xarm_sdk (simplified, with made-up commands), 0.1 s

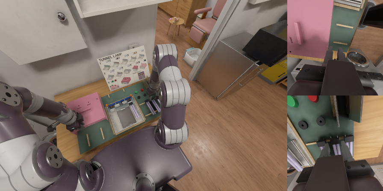R 390 -312 72, -1 0 -100, -1 -100 0, 39. L 351 212 179, 0 0 -100, -100 1 0, 18. Base. Camera 5 -33 830, 48 -25 -84, -45 -89 0
right.set_servo_cartesian([390.2, -311.8, 72.5, -179.8, 0.4, -0.6])
right.set_gripper_position(351)
left.set_servo_cartesian([350.7, 211.6, 178.6, 179.9, 0.1, -90.8])
left.set_gripper_position(166)
base.move(0.0, 0.0, 0.0)

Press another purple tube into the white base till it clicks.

right.set_servo_cartesian([390.4, -314.0, 72.0, -180.1, 0.3, -0.6])
left.set_servo_cartesian([350.7, 212.0, 178.5, 179.8, 0.1, -90.8])
base.move(0.2, -0.1, 0.0)
